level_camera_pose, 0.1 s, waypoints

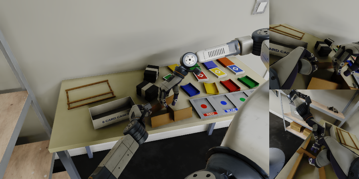R 144 597 620, 4 95 -31, -96 -5 -28, 24, tips 15 25 125, 23 65 126, 6 65 126, -10 40 66, -21 39 60. L 45 621 601, 63 53 58, 66 4 -75, 0, tips 15 -39 124, 24 -51 125, 6 -53 125, -10 -43 56, -22 -42 51. Base. Camera 671, -2 63 78, 100 3 0
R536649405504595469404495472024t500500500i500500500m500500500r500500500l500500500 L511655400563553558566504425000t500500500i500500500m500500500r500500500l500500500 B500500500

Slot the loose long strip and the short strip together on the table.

R536651405504595469404495472016t500504500i500496500m500497500r500501500l501500499 L511655400563553557566503425000t503483494i497508496m500505498r500501500l501500500
